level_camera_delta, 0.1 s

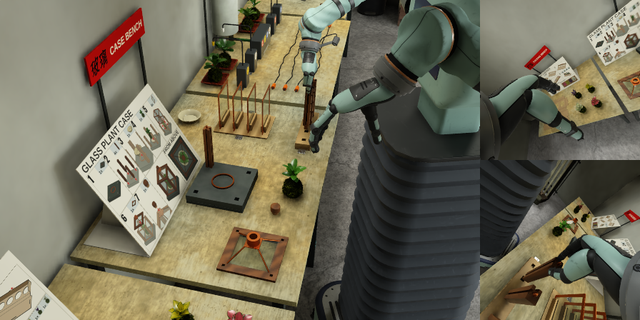R 199 819 1432, 1 100 0, -27 0 -96, 6, tips 14 27 104, 13 53 105, 6 38 53. L 155 470 655, 0 100 0, 100 0 8, 81, tips 13 10 103, 18 -89 104, 3 -89 105. Base. Camera 1007, -1 61 79, 100 2 0

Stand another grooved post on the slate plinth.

R493486495500503500494t501514495i502486495m500499500 L500500500
